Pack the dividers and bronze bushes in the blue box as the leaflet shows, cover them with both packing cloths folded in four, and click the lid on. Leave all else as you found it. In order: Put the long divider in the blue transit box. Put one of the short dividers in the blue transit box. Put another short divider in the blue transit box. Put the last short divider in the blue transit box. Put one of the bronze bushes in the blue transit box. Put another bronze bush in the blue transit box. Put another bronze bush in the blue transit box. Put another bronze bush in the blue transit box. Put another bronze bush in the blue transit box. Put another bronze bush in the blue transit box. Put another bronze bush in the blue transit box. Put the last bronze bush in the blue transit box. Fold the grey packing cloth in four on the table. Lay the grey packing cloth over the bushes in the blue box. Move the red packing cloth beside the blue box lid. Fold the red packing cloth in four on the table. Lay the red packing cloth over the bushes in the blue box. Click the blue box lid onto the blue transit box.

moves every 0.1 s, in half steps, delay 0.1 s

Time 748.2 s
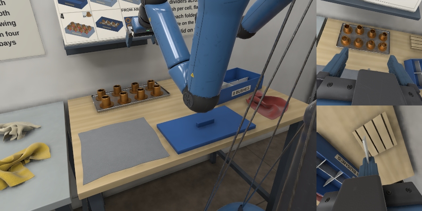C527 R559590562500600501500499600002e593538489 L478541467472567569593500538094e524561381

R551506471500536500500
R553506469500536500500
R553506469497534500500
R553506469497534500500
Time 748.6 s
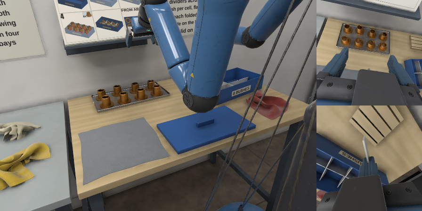C527 R571592556500600500527500596002e600546482 L478541467472567569593500538094e524561381

R551506471500536500500
R551506471500536500500
R551506471499536499500
R551506471499536499500
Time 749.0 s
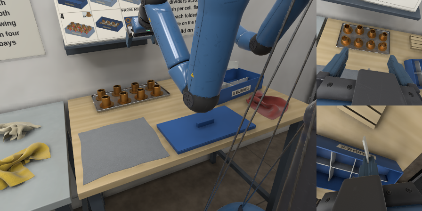C527 R583593549500600500553500585002e606551474 L478541467472567569593500538094e524561381

R553506472500534500500
R553506469500534500500
R553506469500536500500
R550506472499534499500
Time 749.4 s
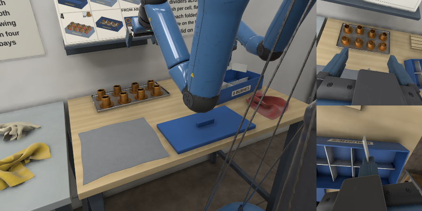C527 R594594542499600501574500567002e611555466 L478541467472567569593500538094e524561381

R544504474499530499500
R535504479500524500500
R522512489500516500500
R509518495
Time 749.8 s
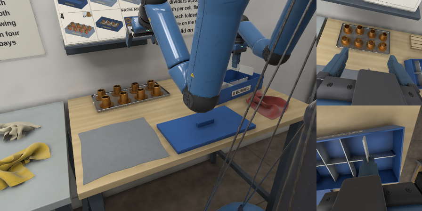C527 R602596538500600500585500552002e614557461 L478541467472567569593500538094e524561381

R503512497
hold
R500500500
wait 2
R501502501
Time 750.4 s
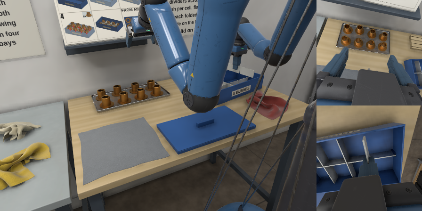C527 R603598538500600500586500552002e614558461 L478541467472567569593500538094e524561381

R501506501
R500512503
R500520500
R499528499
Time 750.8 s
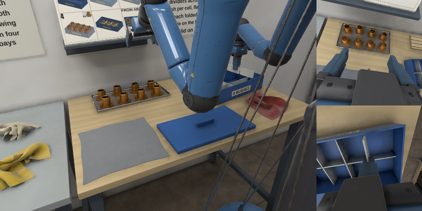C527 R603600538500600500586500552002e614558460 L478541467472567569593500538094e524561381

R500532500
R500528500
R501522499
R500516500
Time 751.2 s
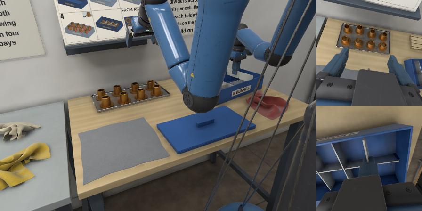C527 R603607538500600500586500552002e614558459 L478541467472567569593500538094e524561381

R500514500
R500514500
R501514499
R501516499
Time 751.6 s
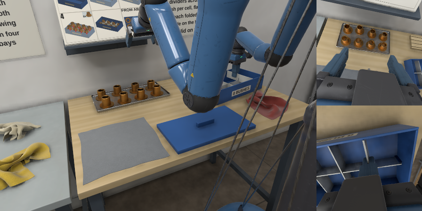C527 R603610538500600500585500552002e615558459 L478541467472567569593500538094e524561381

R500520500
R499522499
R499522499
R500518500
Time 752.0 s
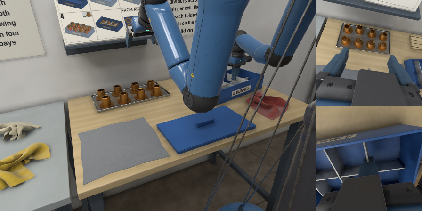C527 R603615538500600500585500552002e615558459 L478541467472567569593500538094e524561381

R500512500
R500510500
R500508500
R500504500
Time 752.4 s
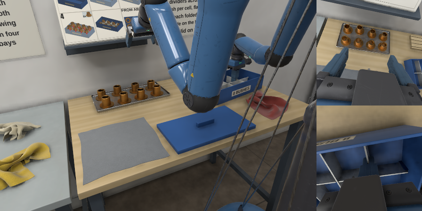C527 R603618538500600500585500552002e615558459 L478541467472567569593500538094e524561381

hold
L501500501
hold
R501504499500502500518
R501502499
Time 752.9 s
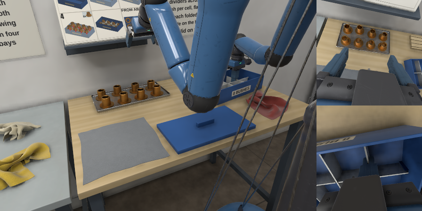C527 R603618538500600500586500551002e614558459 L478541467472567569593500538094e524561381

R500502500500500500500
R500500500
hold
hold
R500498500
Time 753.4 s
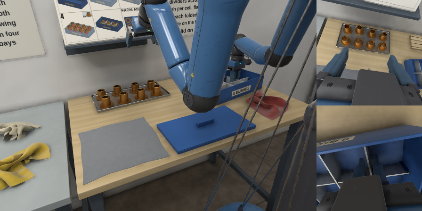C527 R603618538500600500586500551020e615558459 L478541467472567569593500538094e524561381

hold
R500488500 L497504503
R500468500 L494510505497500500500
R499446499 L490516509496498498496
R497424500 L485522516495496497500
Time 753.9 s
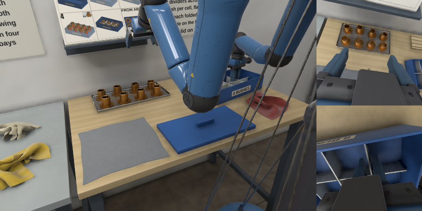C527 R603613538500600500586500551020e614558459 L477543468472568568592500538094e523561382

R485420498501500501503 L482526519495496497493
R465430494503498503500 L480528520495496497500
R443446489507498505506 L479528519495496497491
R423460485511498506500 L481528517495496497500
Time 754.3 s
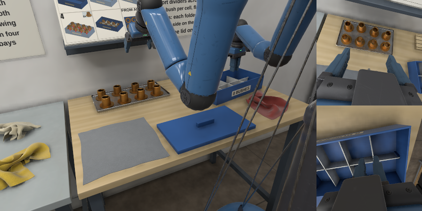C527 R599598537499600502585500552020e614558460 L474548472472571565591499541087e522560384

R412468482512496508505 L481526517495496497500
R409470482511496509500 L482526519493496498500
R409472482511498509503 L482528519493496498495
R409472482512498508500 L480528520495496497500
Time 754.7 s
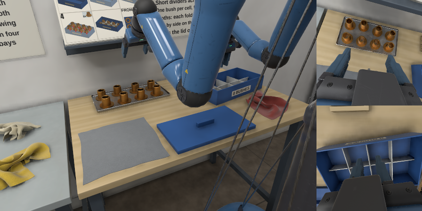C527 R577589533493599512584500554034e609559456 L469555476471575559590500544079e520559388

R409472482512496508504 L480528520495496497500
R409474482511496509500 L481526517495498497500
R409478479511496509504 L481526517495498497495
R408484477511494509500 L481528517495496497500
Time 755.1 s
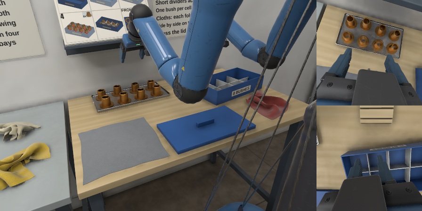C527 R557584529487597521583500556042e604558455 L464562481472578555589499546074e517558392

R408490475511492509505 L482526519495496497497
R408492475508492509500 L482526519495496497500
R407492476508492509504 L482528519493496498500
R405494474511492509500 L482528519493496498500
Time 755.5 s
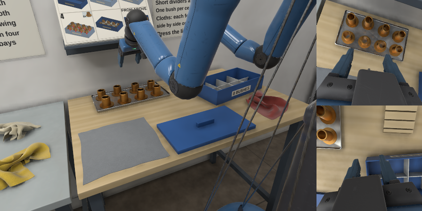C527 R536581524479594527580500560051e598557454 L460568485472582551587499549071e514556396

R407496473511490509505 L482526519495496497495
R407494473509490508500 L481526517495496497500
R407494473508492509504 L481528517495496497497
R407494473509492510500 L482526519495496497500
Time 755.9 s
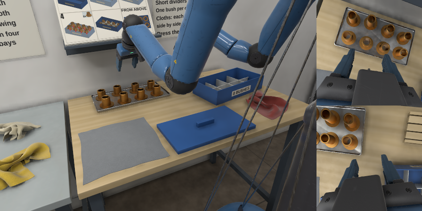C527 R518581519473591532576500565055e592556454 L456574489473584546586500551066e512554399

R418496477509492508503 L485522516
R439496482507494505500 L488516513496498498500
R462496488504496504500 L493510507
hold
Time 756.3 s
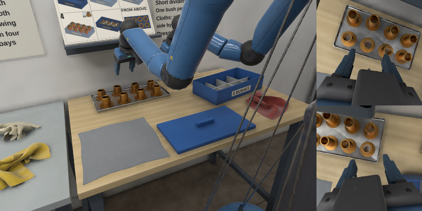C527 R498579513466587536572499569062e584553453 L452579493473587542585500553063e509552404

R499498499 L501500499
hold
hold
R500504500 L500504500
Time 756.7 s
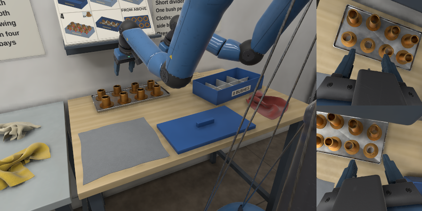C527 R498579513465587536572500569062e584553453 L452579493473587542585500553063e509552404

R500514500e500514500 L500514500e500514500
R500528500e500530500 L500528500e500530500
R500540500e500540500 L500538500e500540500
R500548500e501542499 L500548500e501542499
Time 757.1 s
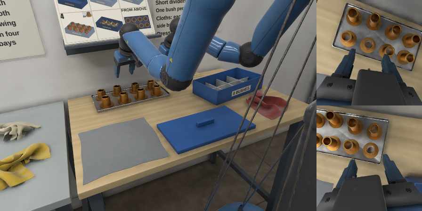C527 R498584513465587536572500570062e584558453 L452584493473587542585500553063e509557404

R500548500e501542499 L500548500e501542499
R501544499e501542499 L500544500e501540499
R501540499e501540499 L500540500e500540500
R501538499e500540500 L501538499e500540500
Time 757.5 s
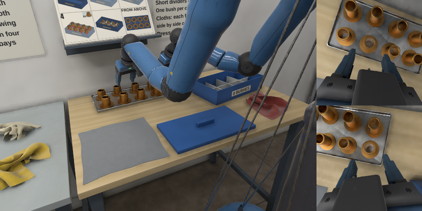C527 R498595513465587536572500569062e584568453 L452595493473587542585500553063e510567403

R500538500e500540500 L500538500e500540500
R500538500e500540500 L500538500e500540500
R500538500e500540500 L500538500e500540500
R500538500e500540500 L500538500e500540500
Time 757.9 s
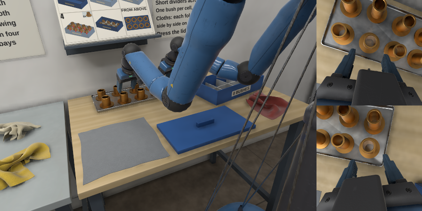C527 R498604513465587536572500570062e584577453 L452604493473587542585500553063e510576403

R500532500e499538501 L500532500e499538501
R500520500e497532503 L500518500e498532504
hold
hold
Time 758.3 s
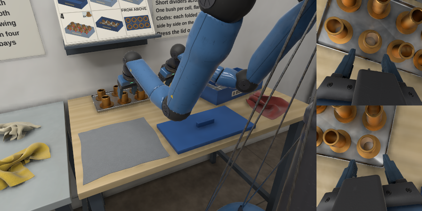C527 R498610513465587536572500570062e584583453 L452610493473587542585500553063e509582404

R501498499 L501500499
hold
hold
R495504507 L495504507
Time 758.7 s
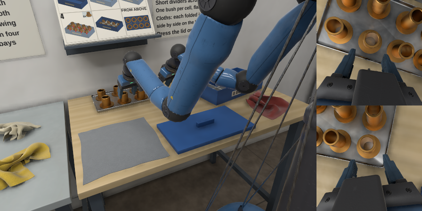C527 R498609513465587536572500570062e584583453 L452609493473587542585500553063e509582404

R486508515 L491508516
R479512521 L484512525
R476516527 L480514531
R473516530 L480516534
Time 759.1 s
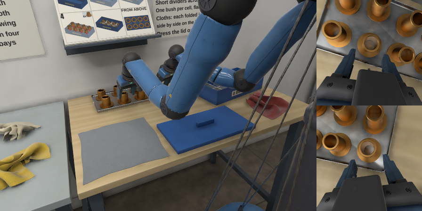C527 R494612516465587536572500570062e580580456 L450612497473587542585500553063e507579408

R473514530 L481514533
R479510521 L486510526
R486508515 L489508518
R493504507
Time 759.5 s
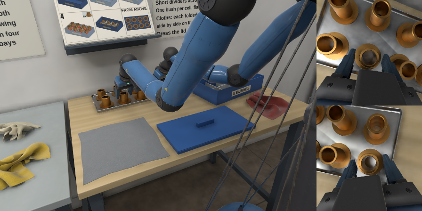C527 R489615522466587536572500569062e576577460 L446615504474587542585500553063e504576413

hold
L500498500
hold
R500500500500500500460 L500500500500500500460
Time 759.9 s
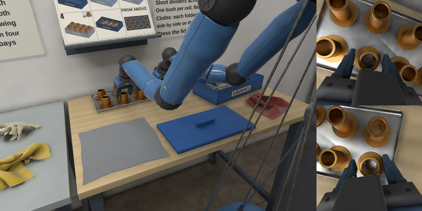C527 R488615523465587536572500569062e576577460 L445615504473587542585500553063e504575413

R500500500500500500460 L501500499500500500460
R500498500500500500460 L501500499500500500460
R501498499
R501500499500500500460 L500498500500500500460
